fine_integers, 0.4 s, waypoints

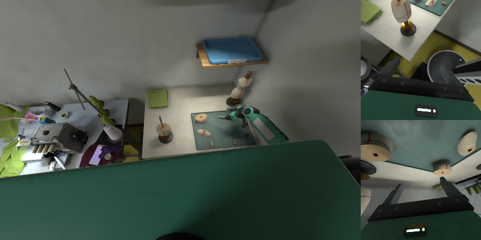R 578 -407 137, 53 42 -74, -61 79 1, 102. L 248 254 206, 39 -54 -74, -89 -42 -16, 110. Base. Camera 118 -25 916, 49 -5 -87, -12 -99 -1
57763,-40691,13676,-7830,22928,3143,10174,24754,25429,20637,22561,-15248,9854,11000,0,0,0

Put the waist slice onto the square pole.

59633,-49919,9879,-6136,23379,2428,10174,24762,25409,20612,22560,-15243,9856,11000,-1,4,1
